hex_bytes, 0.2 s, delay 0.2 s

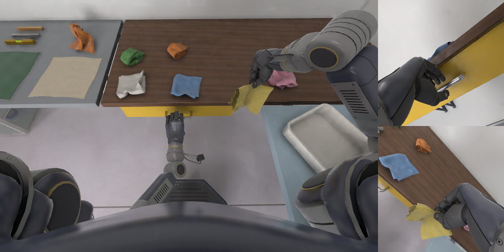R 206 371 343, 0 100 0, -20 0 98, 0, tips 17 37 124, 21 50 125, 5 46 125, -12 47 122, -28 49 109. L -42 623 351, -1 54 84, 0 84 -54, 21, tips 15 -29 125, 21 -65 125, 4 -65 125, -12 -65 122, -28 -67 109. Base. Head 0 63. Camera 1344, 0 89 45, 100 0 0

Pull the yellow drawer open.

800800800800800800FEC8008008008008008008008008008008008008008008007F9803842800800800C7B800800800800800800800800800800800800800800800800800800800800
